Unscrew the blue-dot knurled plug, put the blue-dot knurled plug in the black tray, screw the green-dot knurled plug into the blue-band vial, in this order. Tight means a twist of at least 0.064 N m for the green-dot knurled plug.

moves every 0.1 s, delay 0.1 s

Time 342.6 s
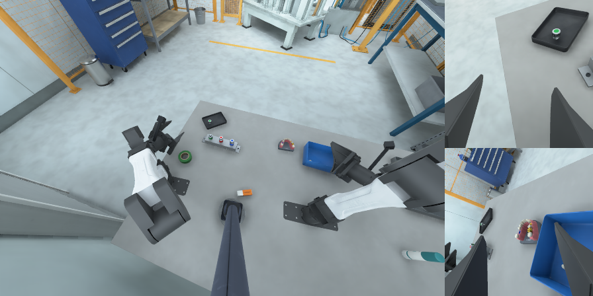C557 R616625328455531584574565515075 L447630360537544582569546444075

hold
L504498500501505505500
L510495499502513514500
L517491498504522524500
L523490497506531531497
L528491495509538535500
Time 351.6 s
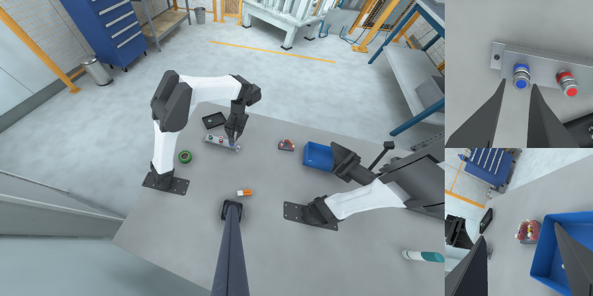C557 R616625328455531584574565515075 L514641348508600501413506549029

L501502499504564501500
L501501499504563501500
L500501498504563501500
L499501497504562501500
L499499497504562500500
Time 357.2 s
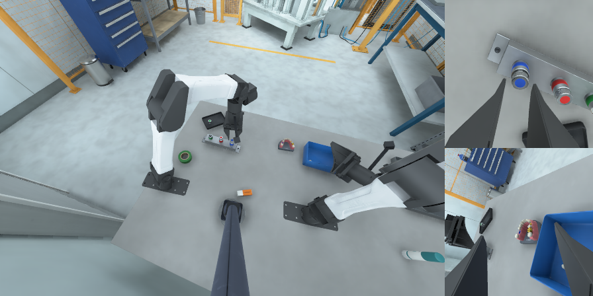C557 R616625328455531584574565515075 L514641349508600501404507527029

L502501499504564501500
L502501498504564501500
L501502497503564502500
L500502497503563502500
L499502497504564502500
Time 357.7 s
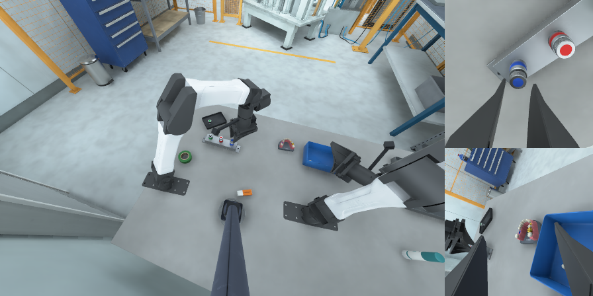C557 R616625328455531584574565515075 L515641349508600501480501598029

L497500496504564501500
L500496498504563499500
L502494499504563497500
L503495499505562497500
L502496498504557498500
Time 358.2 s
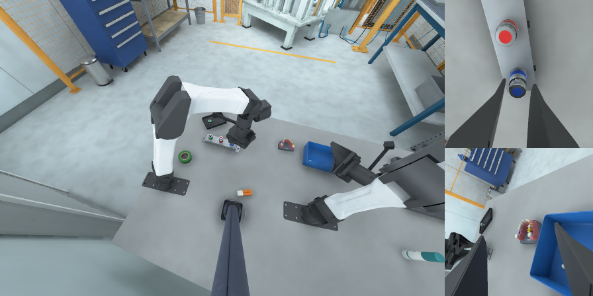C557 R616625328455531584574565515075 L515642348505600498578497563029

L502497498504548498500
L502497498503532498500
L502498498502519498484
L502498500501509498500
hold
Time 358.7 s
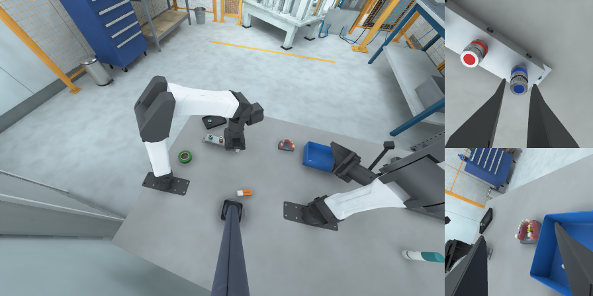C557 R616625328455531584574565515075 L515641347505600499600495498025

hold
L501498501501499498500
L502497501500492498495
L501498501499480498500
L501498502498463499500
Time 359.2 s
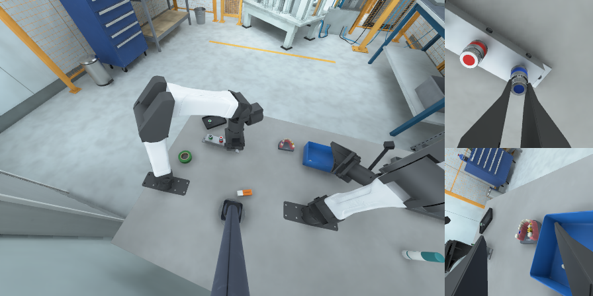C557 R616625328455531584574565515075 L515641347506600499600494502017

L501498503498449500500
L501498503497441501500
L501498503497439501500
L501498502497440500500
L501497501497441500500
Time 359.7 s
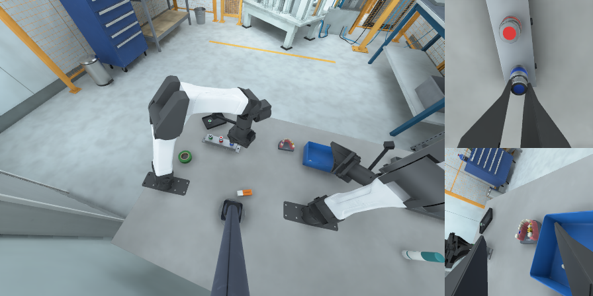C557 R616625328455531584574565515075 L514642348506600499559497580017

L501497501497440500500
L501497501496440500500
L501497501496439500500
L502496501497439500500
L502496501497440499500
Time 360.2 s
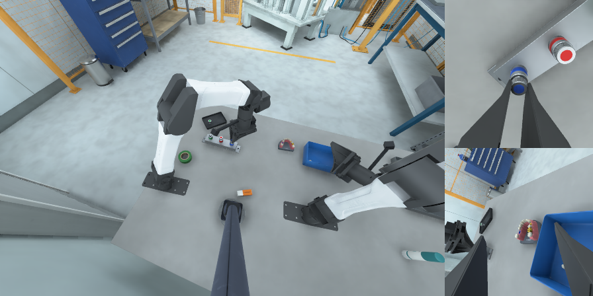C557 R616625328455531584574565515075 L513642348506600500461502592017

L502496500497441499500
L501496499496440499500
L501496499497440498500
L501496499497439498500
L502496499497439498500
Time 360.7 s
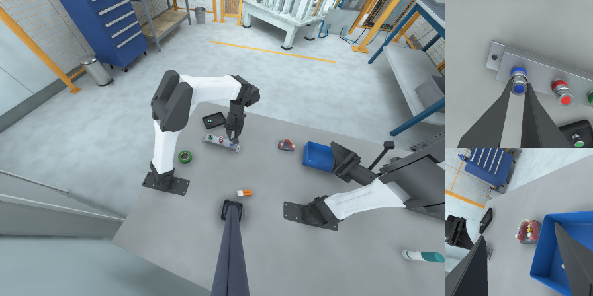C557 R616625328455531584574565515075 L513641348505600500401505514017

L502496499497440498500
L502496499497440498500
L503496499497439498500
L503497499498444498500
L502497500499463498500
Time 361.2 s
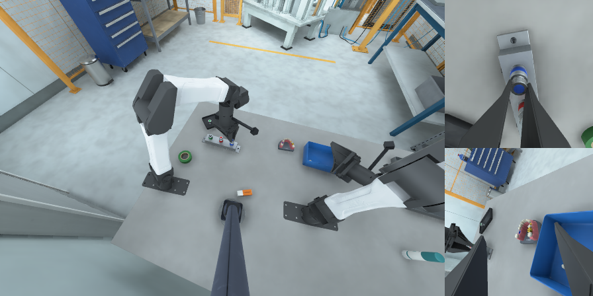C557 R616625328455531584574565515075 L514640348505600500438503422017

L501498501500484498500
L501498501
hold
L501498501501499498512
hold
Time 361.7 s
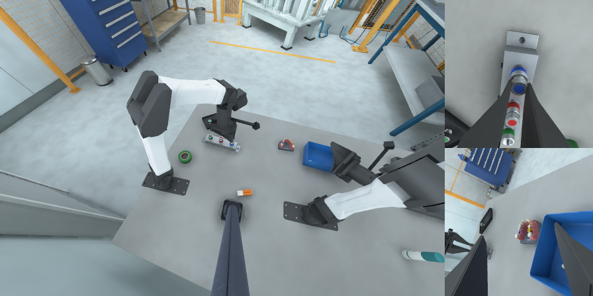C557 R616625328455531584574565515075 L514640348505600500457502410017

hold
hold
L502497500502503499500
L501498501503524499500
L501498502504547498500
L503498504505560499500
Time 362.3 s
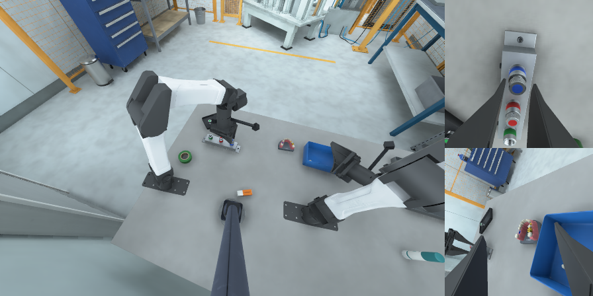C557 R616625328455531584574565515075 L513641347505600500447503415029

L502500505504561500500
L500502504504562501500
L499502503504562502500
L500501501503563502500
L502501499503564502500
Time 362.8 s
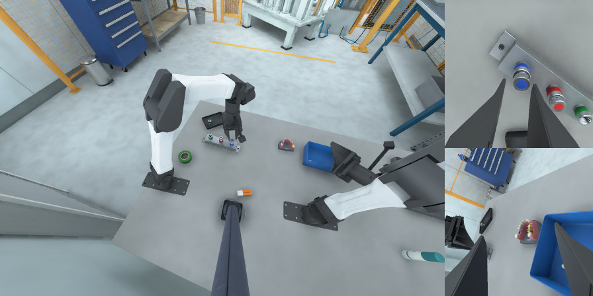C557 R616625328455531584574565515075 L514640349508600502400507505029

L502502499504563501500
L501502499504563501500
L501502499503563502500
L502502499503562502500
L502502499504563501500
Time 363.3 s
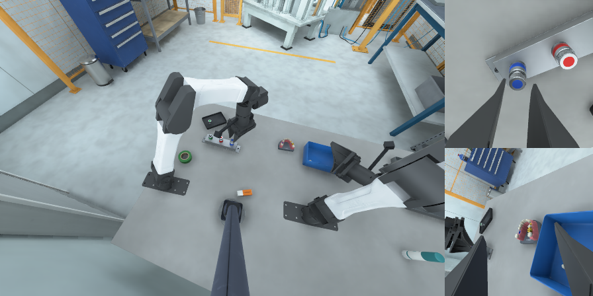C557 R616625328455531584574565515075 L514640349508600500459503591029

L501502497504564501500
L499500496504563501500
L500496498504563499500
L502494500504563497500
L502494500505562497500
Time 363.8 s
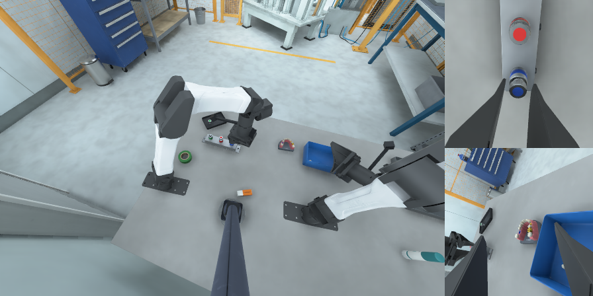C557 R616625328455531584574565515075 L514642348505600498563498578029

L502496498504556497500
L502497497503546498500
L502498498503532498500
L502498498502519498484
L502498499501508498500
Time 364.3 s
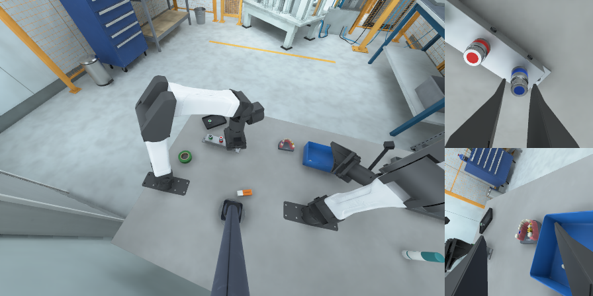C557 R616625328455531584574565515075 L514641348505600499600495502029

hold
hold
L501497501501500499500
L501497501500492499495
L501497502500481499500
L501497503499463499500
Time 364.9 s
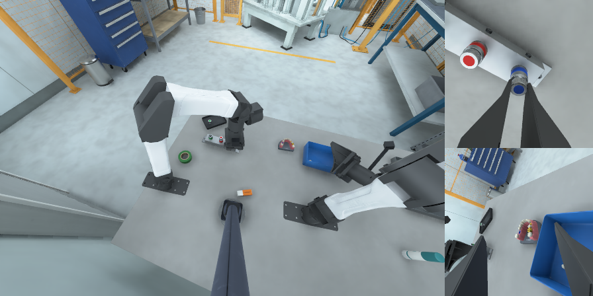C557 R616625328455531584574565515075 L515641347506600498600494499017

L501498504498448500500
L500497504497441500500
L501497502497441500500
L501497502497441500500
L501496502497440501500
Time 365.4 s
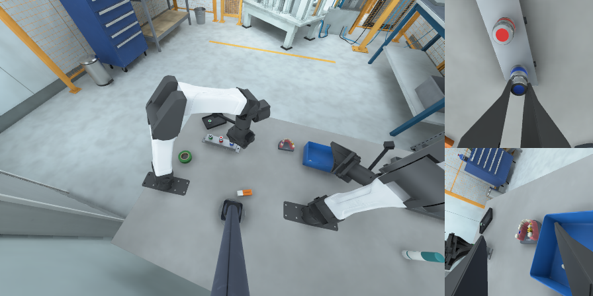C557 R616625328455531584574565515075 L514641348507600499568496573017

L501496502497440501500
L502496501497440500500
L502496501497440499500
L502496501497439499500
L502496501497439500500
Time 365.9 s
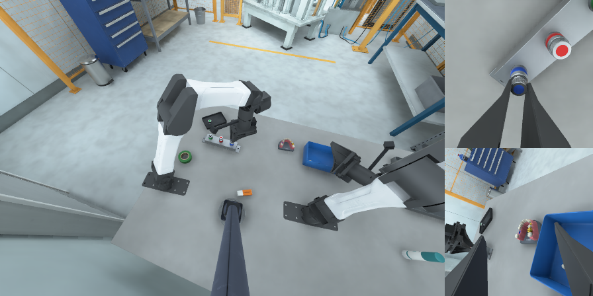C557 R616625328455531584574565515075 L514641348506600500472502596017

L502496500497440500500
L503496500497440499500
L502496500497440498500
L502496500497439498500
L502496499498440498500
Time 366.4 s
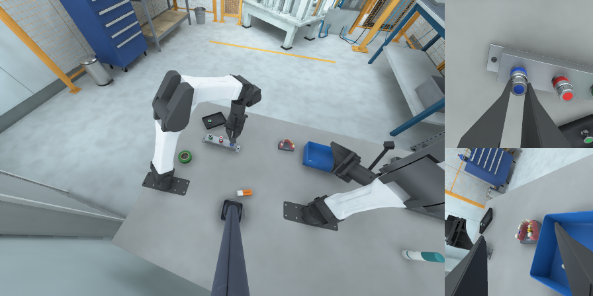C557 R616625328455531584574565515075 L513641348505600500403505524017

L503496499498440498500
L503496499497439497500
L502497499497440497500
L502497499497444498500
L501498500498463498500
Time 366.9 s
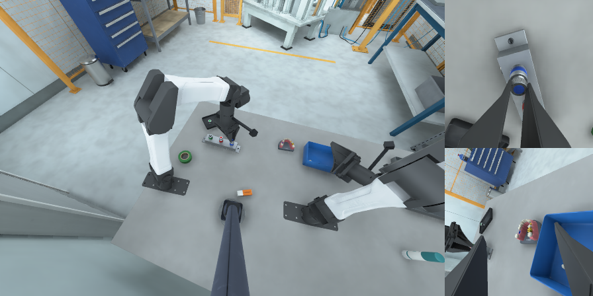C557 R616625328455531584574565515075 L514640347505600500430504428017

L501498501500484498500
hold
hold
L501498500501499499512
hold
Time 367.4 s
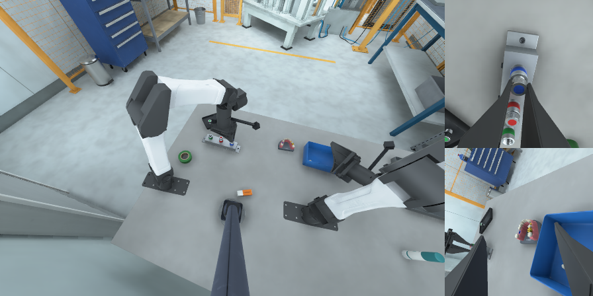C557 R616625328455531584574565515075 L514640348506600500457502410017

hold
hold
L501498501501503499500
L500498501503524499500
L501499501504547499500
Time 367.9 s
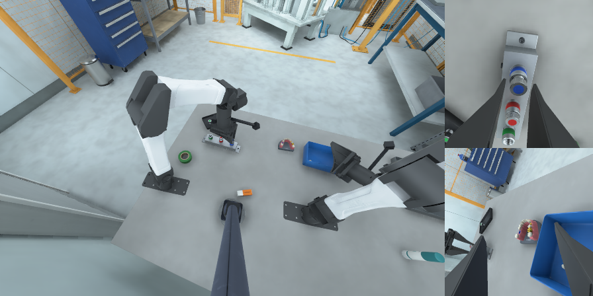C557 R616625328455531584574565515075 L513640347506600500453503412029

L502499504505559499500
L500501506504561500500
L499501504504561501500
L499501503504562502500
L500501502504563502500
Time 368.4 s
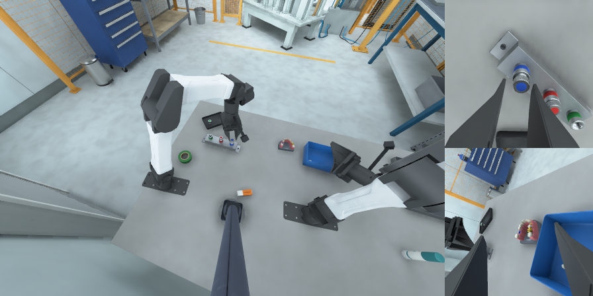C557 R616625328455531584574565515075 L514640348508600502400508494029

L501502500503564502500
L502502499503563502500
L502502499504564502500
L502501499504564501500
L501501499503563501500
